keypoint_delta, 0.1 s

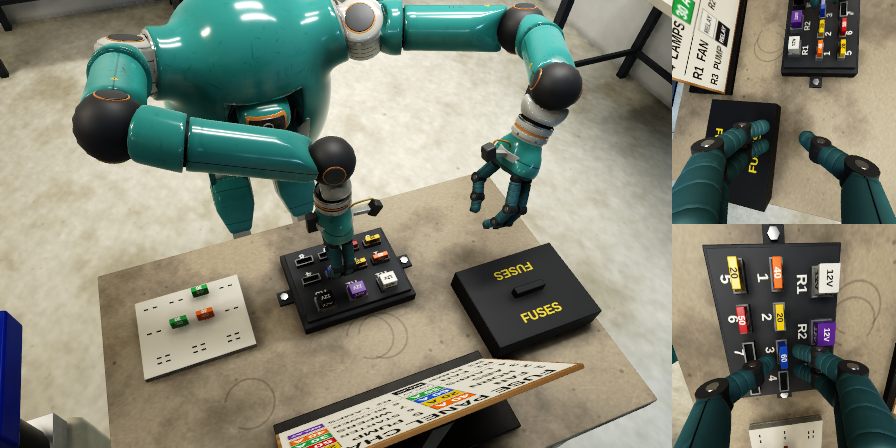R 10 738 486, 4 100 -9, 34 -9 -94, 19, tips 0 -18 145, 12 17 146, -12 18 147. L 274 665 543, -29 90 -33, -39 20 90, 32, tips 0 25 146, 12 -24 147, -12 -24 147. Base. Camera 814, 1 79 61, 100 -1 0

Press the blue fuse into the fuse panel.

R500508499503499492496501510t500505500i500495500m500495500 L500500500498501504501499496t500500500i500500500m500500500 B500500500
